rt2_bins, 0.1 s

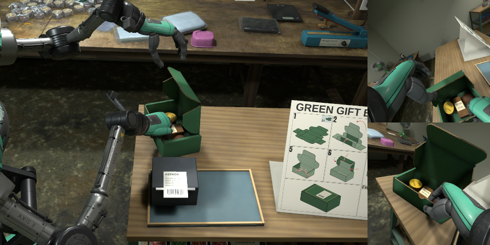R 535 25 863, 14 31 -94, 96 21 20, 0, tips 16 38 123, 17 50 124, 7 45 63, -10 43 56, -22 42 50. L 592 84 1087, 28 -13 -95, -96 -1 -28, 49, tips 15 -14 124, 21 -79 126, 4 -79 125, -13 -80 122, -27 -82 109. Base. Camera 288 -811 1639, 28 72 -64, 94 -32 6

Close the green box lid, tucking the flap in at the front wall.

0 128 128 128 128 128 128 255 128 128 128 128 128 128 128 128 128 128 128 128 128 128 128 138 125 120 134 148 127 124 128 128 128 128 128 128 128 128 128 128 128 128 128 128 128 128 128 128
